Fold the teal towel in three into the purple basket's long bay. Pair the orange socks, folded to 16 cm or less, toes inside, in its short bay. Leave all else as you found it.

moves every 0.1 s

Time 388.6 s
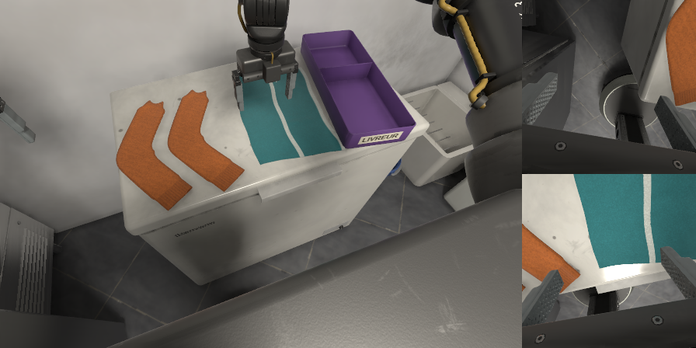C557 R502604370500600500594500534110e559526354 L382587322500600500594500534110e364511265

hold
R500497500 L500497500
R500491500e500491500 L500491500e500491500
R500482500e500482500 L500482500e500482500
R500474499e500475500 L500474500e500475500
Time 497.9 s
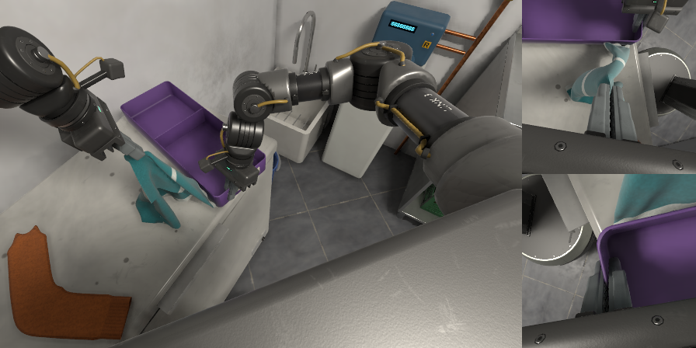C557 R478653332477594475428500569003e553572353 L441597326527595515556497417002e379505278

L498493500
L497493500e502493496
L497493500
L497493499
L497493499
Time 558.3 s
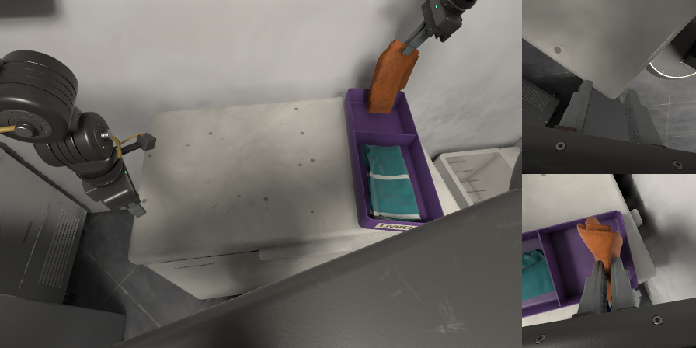C557 R596601415467593514511489599007e604529343 L433624312500600500554500416036e382529291

R498536480496499500500
R498532474497500500500
R497529471497500500500
R498528469497500501500
R497528470497499501500
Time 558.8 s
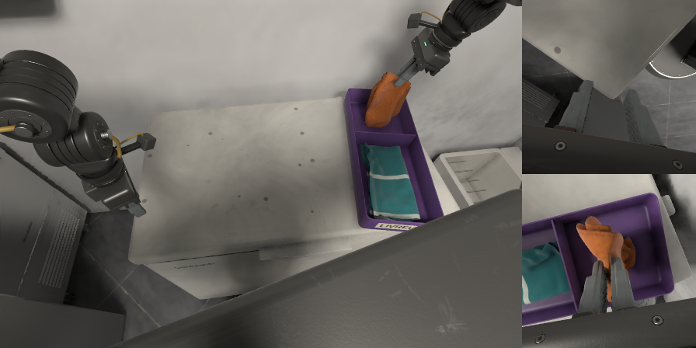C557 R595616404467594510510493599007e617537336 L433624312500600500554500416036e382529292

R497529470497499501500
R497529470496500500500
R498531474496501499500
R499532482496503497500
R502530502498507494500
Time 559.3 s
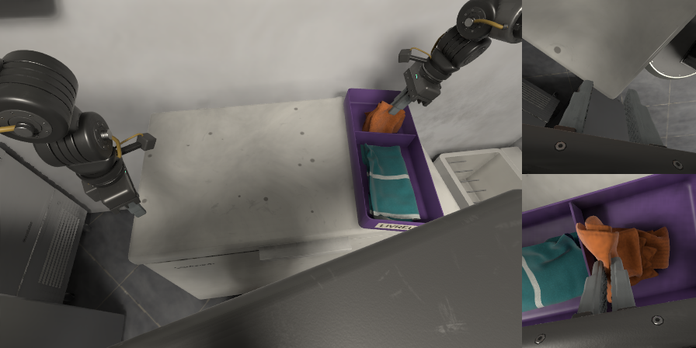C557 R594632391469595504512500599007e625544330 L433624312500600500554500416036e382529292

R503527521499511490500
R504525534500513488500e465506529
R504524536500514487500
R505522536501514487500
R505522534501514487500
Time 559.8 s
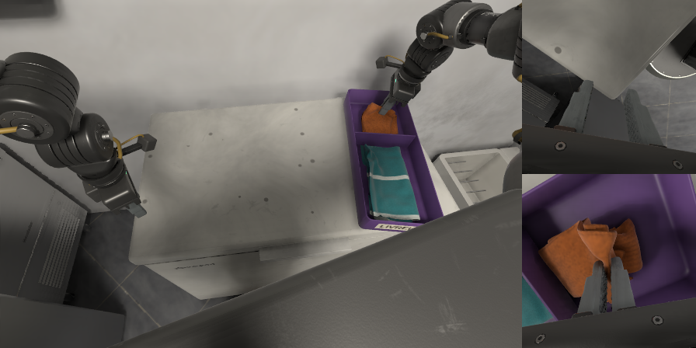C557 R596644405487599508531496595007e609550342 L433625312500600500554500416036e382530291

R505519531502512489500
R504515525502509491500
R503508515502506495500
hold
R501500501
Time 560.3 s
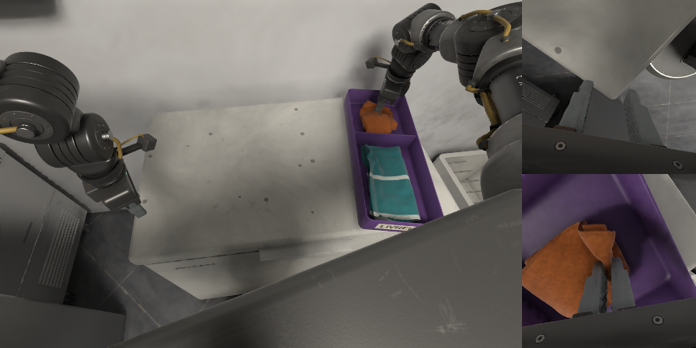C557 R598650415500599511543490590007e594557349 L433625312500600500554500416036e382530291

hold
R500500500500500499500
hold
hold
R500499500500500500515
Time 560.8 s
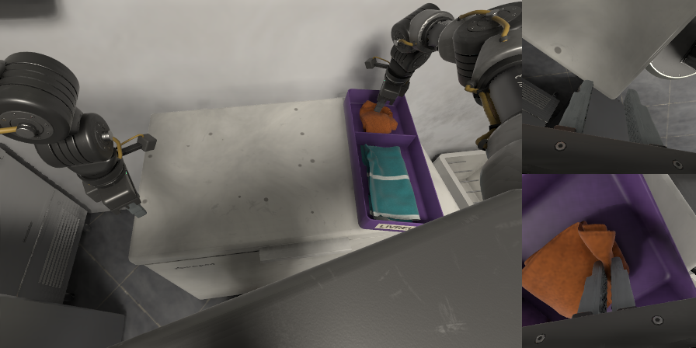C557 R598650415501599511542490590007e593557350 L433625312500600500554500416036e382530291

hold
hold
hold
hold
hold
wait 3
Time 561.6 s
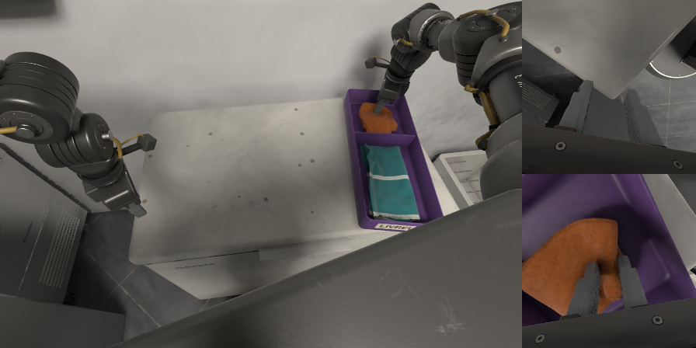C557 R598650415501599511542490590022e593557350 L433625312500600500554500416036e382530291

R500487500
R499473499
R496458496
R491451491499500501500
R481451484
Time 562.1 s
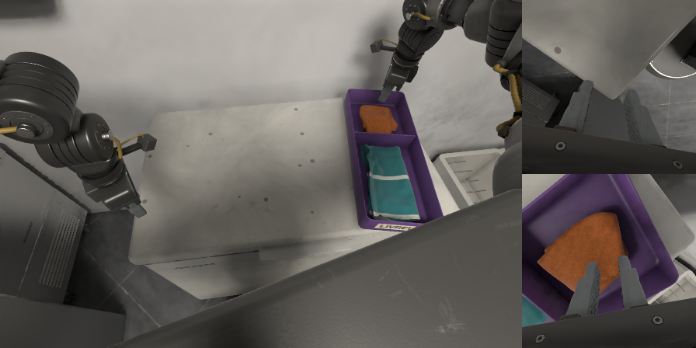C557 R596634413501599511543490590022e599547348 L433625312500600500554500416036e382530292

R471456477498500501500e518466489
R461469469497500500500
R456480465496500500500
R452487463496500500500
R452491463496500500500e499490499
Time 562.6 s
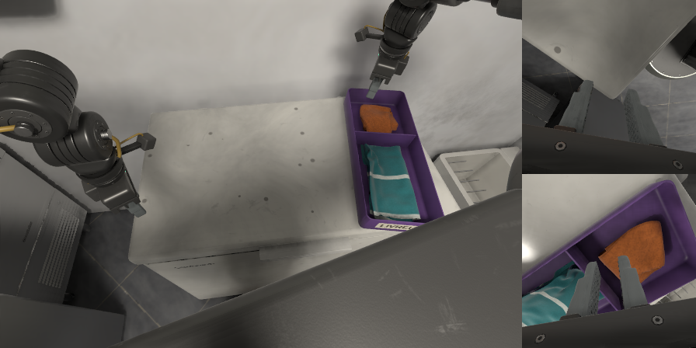C557 R576621398501600507542494590022e606536343 L433624312500600500554500416036e382529291

R451493462496500501500e494486501
R451493462496500501500e490486503
R451493462496500501500e484484505
R454493465e482486506
R461495470497500500500e483490506
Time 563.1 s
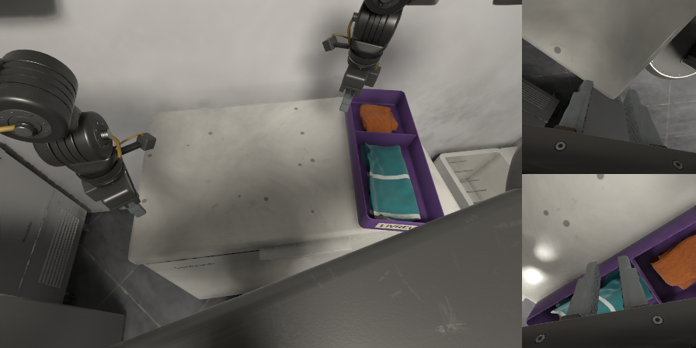C557 R556617382500600503542498590022e601528345 L433624312500600500554500416036e382529291

R470496476497500500500e485495506
R482498485
hold
hold
hold
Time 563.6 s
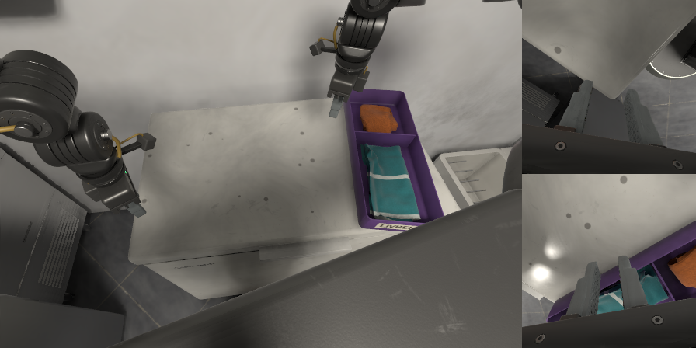C557 R548616375500600500543500591022e597527346 L433624312500600500554500416036e382529291

hold
hold
hold
hold
hold
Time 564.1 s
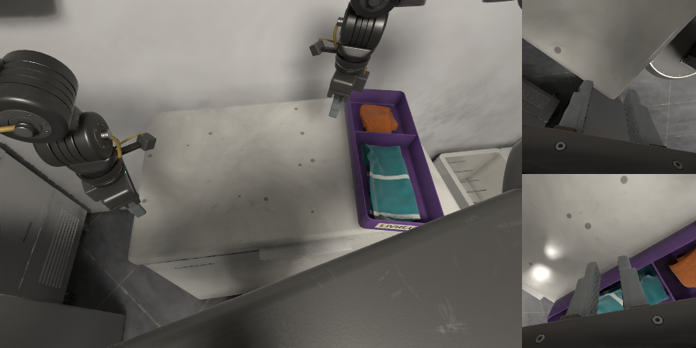C557 R547616375500600500542500591022e597527346 L433624312500600500554500416036e382529291

hold
hold
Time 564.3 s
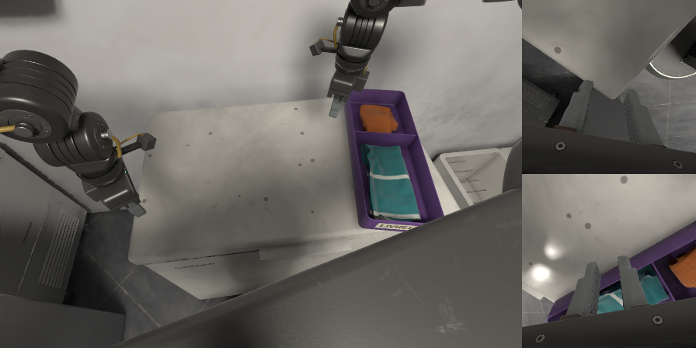C557 R547616375500600500542500591022e597527346 L433624312500600500554500416036e382529291

hold
hold
R500500500
done
